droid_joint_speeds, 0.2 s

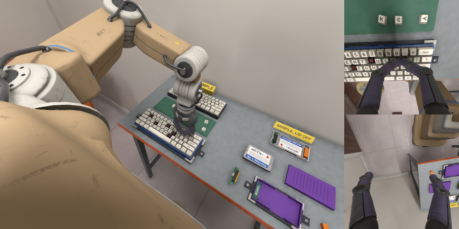R joints -25 132 19 115 -61 28 49, 325 -427 220, 0 0 -100, 0 100 0, 126, tips 0 -74 146, 0 74 147. L joints 94 42 -113 115 -70 -6 -96, 331 281 49, 0 0 -100, 22 -98 0, 0, tips 0 5 146, 0 -6 145. Torso joints 556. Base. Head 48 50. Camera 66 55 572, 43 48 -77, 74 -67 0

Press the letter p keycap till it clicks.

[0.00, 0.00, 0.00, 0.00, 0.00, 0.00, 0.00, 0.00, 0.000, 0.000, 0.000, 0.000, 0.000, 0.000, 0.00, 0.00, 0.00, 0.00, 0.00, 0.00, -0.01, 1.00, 0.000, 0.000, 0.000, 0.000, 0.000, 0.000, 0.000, 0.000, 0.000, 0.00, 0.00, 0.00]
